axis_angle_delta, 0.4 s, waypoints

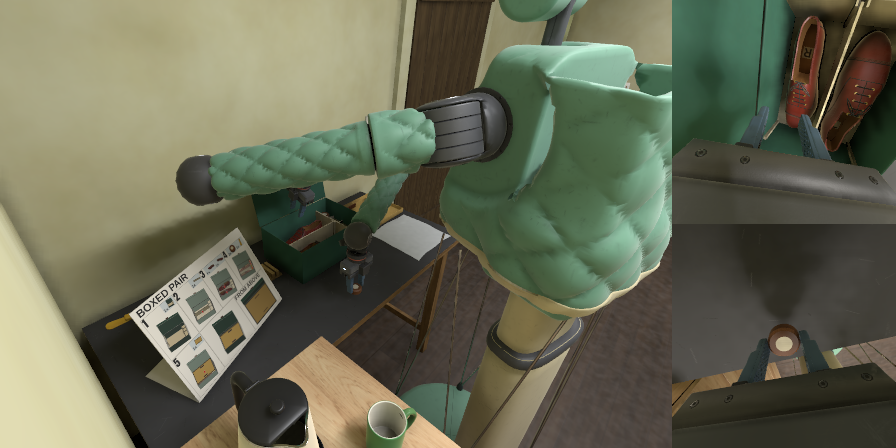R 347 265 868, 0 0 -100, 23 -97 0, 42. L 711 307 999, 29 7 -95, -93 -20 -30, 42. Base. Camera -415 813 1707, 72 -44 -53, -51 -86 1

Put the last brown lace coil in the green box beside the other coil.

right position: 0.0 0.1 5.4; rotation: -0.98 0.18 -0.06 0.2; gripper: 3.2
left position: -0.8 10.1 -1.3; rotation: -0.13 0.98 -0.18 3.1
base: 0.0 0.0 0.0
